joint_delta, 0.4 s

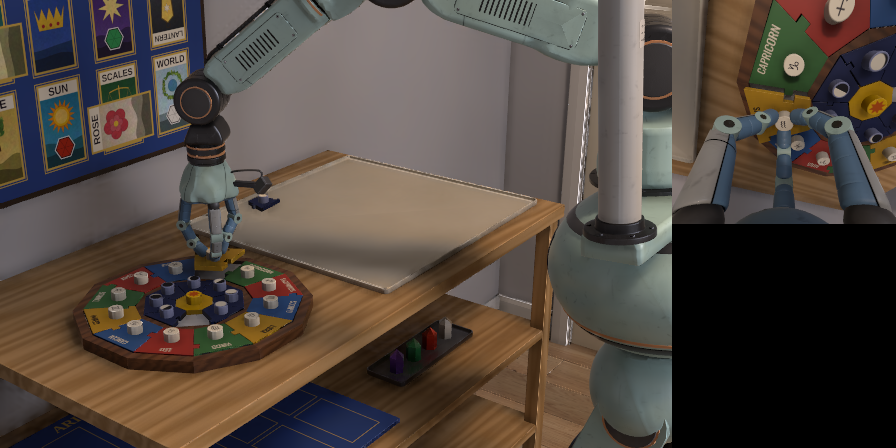R joints -28 61 65 -3 50 -54, 556 304 56, 0 -1 -100, 9 100 -1, 16, tips 0 -16 146, 14 8 146, -14 8 146. Torso joints 310. Base. Camera -548 1357 707, 58 -72 -37, -78 -62 -1

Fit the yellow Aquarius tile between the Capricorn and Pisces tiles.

R499503505499488499485t500512495i485492492m515491492 B500500500
